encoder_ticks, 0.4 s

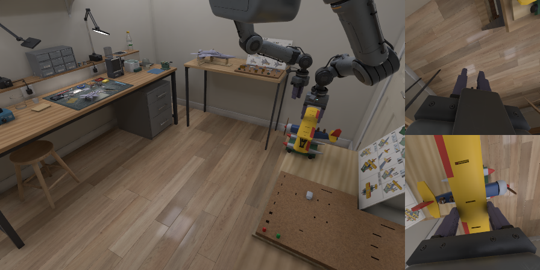R joints 37 16 -70 76 -74 -47 97, 380 -58 1004, -1 0 -100, -60 80 0, 65. L joints 24 5 -10 55 -36 -76 -45, 533 199 990, 0 0 -100, -100 -5 0, 26. Torso joints 758. Base. Camera -507 -730 1534, 35 76 -55, 91 -41 1
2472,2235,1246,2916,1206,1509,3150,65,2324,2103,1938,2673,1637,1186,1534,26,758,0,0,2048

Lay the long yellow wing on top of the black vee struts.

2470,2236,1243,2913,1220,1508,3142,55,2324,2103,1939,2673,1636,1186,1534,26,758,0,0,2048
